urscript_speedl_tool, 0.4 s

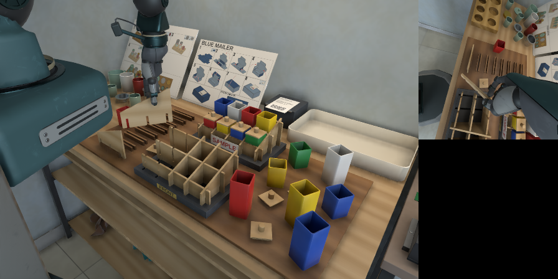R -136 301 695, 18 80 -58, -24 60 76, 0, tips 18 53 120, 23 64 101, 3 67 107. Base. Camera 498, 0 51 86, 100 0 0

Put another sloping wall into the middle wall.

speedl(in_tool([-0.104, -0.092, 0.060, 0.01, -0.73, -0.96]), a=5)
rq_move(255)
set_thumb([0.000, 0.000, 0.000])
set_index([0.000, 0.000, 0.000])
set_middle([0.000, 0.000, 0.000])
set_base([0.000, 0.000, 0.000])
